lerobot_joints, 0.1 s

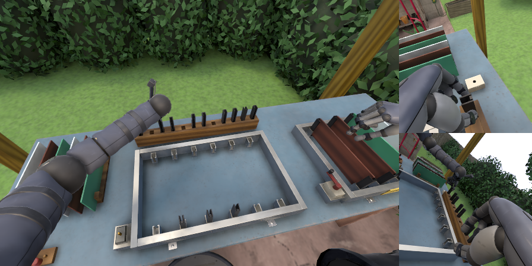R joints -3 62 33 76 124 -104 -76, 386 -501 274, 18 47 -87, 32 80 50, 10, tips 15 29 125, 15 64 126, 6 44 74, -10 40 66, -21 39 60. L joints 59 13 -66 68 12 -109 142, 659 178 124, 42 8 -90, 8 -100 -5, 11, tips 15 -29 124, 15 -65 125, 6 -43 74, -10 -40 66, -22 -39 59. Torso joints 752. Base. Camera 127 -11 660, 64 -9 -76, -13 -99 0
{"right_j1.pos": -3.2, "right_j2.pos": 61.8, "right_j3.pos": 33.5, "right_j4.pos": 76.1, "right_j5.pos": 123.6, "right_j6.pos": -103.9, "right_j7.pos": -75.8, "right_grip.pos": 10, "right_thumb_x.pos": 15.3, "right_thumb_y.pos": 29.2, "right_thumb_z.pos": 124.6, "right_index_x.pos": 15.4, "right_index_y.pos": 64.1, "right_index_z.pos": 125.5, "right_middle_x.pos": 6.4, "right_middle_y.pos": 43.8, "right_middle_z.pos": 74.3, "right_ring_x.pos": -9.9, "right_ring_y.pos": 40.0, "right_ring_z.pos": 65.9, "right_little_x.pos": -21.5, "right_little_y.pos": 38.7, "right_little_z.pos": 59.8, "left_j1.pos": 58.7, "left_j2.pos": 12.5, "left_j3.pos": -66.1, "left_j4.pos": 67.9, "left_j5.pos": 11.9, "left_j6.pos": -109.1, "left_j7.pos": 142.2, "left_grip.pos": 11, "left_thumb_x.pos": 15.2, "left_thumb_y.pos": -28.6, "left_thumb_z.pos": 124.4, "left_index_x.pos": 15.3, "left_index_y.pos": -65.3, "left_index_z.pos": 125.2, "left_middle_x.pos": 6.0, "left_middle_y.pos": -43.1, "left_middle_z.pos": 74.2, "left_ring_x.pos": -9.6, "left_ring_y.pos": -40.1, "left_ring_z.pos": 65.8, "left_little_x.pos": -21.5, "left_little_y.pos": -39.3, "left_little_z.pos": 59.2, "t1.pos": 752.1, "forward.pos": 0.0, "left.pos": 0.0, "turn_left.pos": 0.0}

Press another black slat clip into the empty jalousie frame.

{"right_j1.pos": -3.2, "right_j2.pos": 61.8, "right_j3.pos": 33.5, "right_j4.pos": 76.1, "right_j5.pos": 123.6, "right_j6.pos": -103.9, "right_j7.pos": -75.8, "right_grip.pos": 10, "right_thumb_x.pos": 15.2, "right_thumb_y.pos": 28.5, "right_thumb_z.pos": 124.7, "right_index_x.pos": 14.9, "right_index_y.pos": 64.6, "right_index_z.pos": 125.7, "right_middle_x.pos": 6.4, "right_middle_y.pos": 43.7, "right_middle_z.pos": 74.3, "right_ring_x.pos": -10.0, "right_ring_y.pos": 39.9, "right_ring_z.pos": 66.0, "right_little_x.pos": -20.8, "right_little_y.pos": 38.7, "right_little_z.pos": 59.0, "left_j1.pos": 58.7, "left_j2.pos": 12.5, "left_j3.pos": -66.1, "left_j4.pos": 67.9, "left_j5.pos": 11.9, "left_j6.pos": -109.1, "left_j7.pos": 142.2, "left_grip.pos": 4, "left_thumb_x.pos": 15.2, "left_thumb_y.pos": -33.6, "left_thumb_z.pos": 124.4, "left_index_x.pos": 15.3, "left_index_y.pos": -61.3, "left_index_z.pos": 125.2, "left_middle_x.pos": 5.8, "left_middle_y.pos": -43.3, "left_middle_z.pos": 73.7, "left_ring_x.pos": -9.6, "left_ring_y.pos": -40.1, "left_ring_z.pos": 65.7, "left_little_x.pos": -21.4, "left_little_y.pos": -39.1, "left_little_z.pos": 58.7, "t1.pos": 752.1, "forward.pos": 0.0, "left.pos": 0.0, "turn_left.pos": 0.0}
